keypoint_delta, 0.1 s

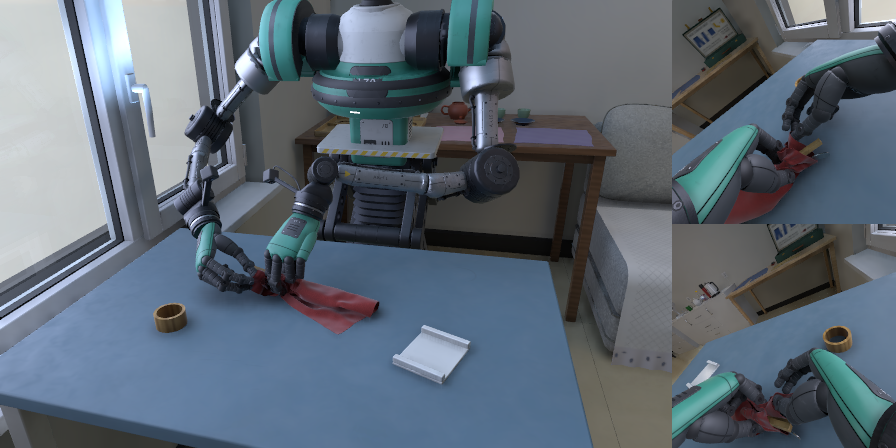R -170 435 795, 83 49 -26, -39 18 -90, 8, tips 15 36 124, 24 59 125, 6 58 125, -10 40 66, -22 39 59. L -115 459 808, -11 99 7, 45 -1 89, 2, tips 14 -37 126, 25 -54 127, 6 -53 127, -10 -43 56, -22 -41 51. Base. Camera 478, -1 39 92, 100 3 0

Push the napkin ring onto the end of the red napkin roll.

R484493501504499508498502494t500496500i500502500m500503500r500500500l500500499 L500501500498500496502500504t501481494i497509497m499509496r500500500l501501500 B500500500
